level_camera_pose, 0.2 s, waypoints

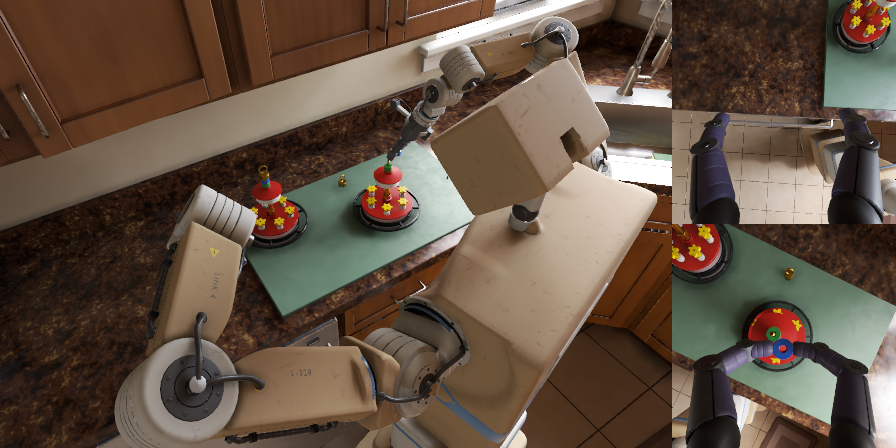R 129 700 970, -38 89 27, 59 0 81, 16, tips 0 -18 130, 0 15 130. L -264 623 495, -28 88 38, 81 0 58, 126, tips 0 75 146, 0 -74 147. Base. Camera 917, -3 70 71, 100 4 0
R532675492462589527559500581016t500500500i500500500 L434656374472588538581500558126t500500500i500500500 B500500500

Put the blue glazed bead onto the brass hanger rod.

R527676492462589527559500581001t500505497i500492496
